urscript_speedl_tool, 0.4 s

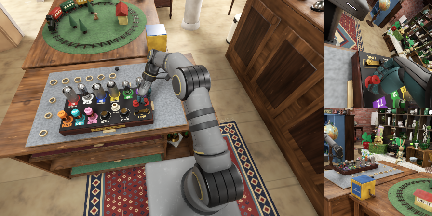R -81 638 473, 0 100 0, -62 0 -79, 21, tips 13 21 105, 18 55 106, 3 54 106. Base. Head -9 56. Camera 724, 0 83 56, 100 0 0

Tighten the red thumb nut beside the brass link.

speedl(in_tool([-0.001, 0.001, -0.001, 0.02, -0.01, 1.86]), a=5)
rq_move(240)
set_thumb([0.000, 0.023, -0.005])
set_index([-0.003, -0.006, -0.005])
set_middle([0.000, -0.009, -0.001])
set_base([0.000, 0.000, 0.000])
set_head([0.00, 0.00])
